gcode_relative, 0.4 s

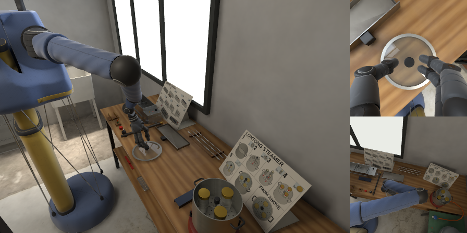R 457 -506 83, 22 -27 -94, -77 -64 0, 49, tips 0 -37 176, 15 35 178, -15 35 178. Base. Camera -15 -1479 916, 51 69 -51, 80 -60 -1

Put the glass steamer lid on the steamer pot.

G91 G1 X0.6 Y0.5 Z-20.8 A0.0 B0.0 C0.0 S34.9
M100 (thumb) 0.0 7.6 0.0
M100 (index) 0.0 -7.4 0.0
M100 (middle) 0.0 -7.4 0.0
